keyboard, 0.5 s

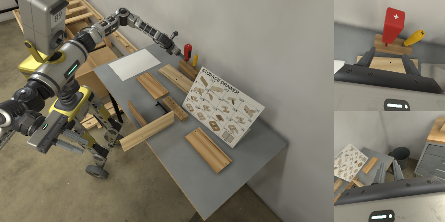R -251 501 245, 86 46 -24, -27 0 -96, 20. L 91 816 1108, 56 77 31, 54 -5 -84, 75. Base. Camera 1001, 0 80 60, 100 0 0

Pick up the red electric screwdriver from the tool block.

L> d25 f23 w21 i4 q3 l2
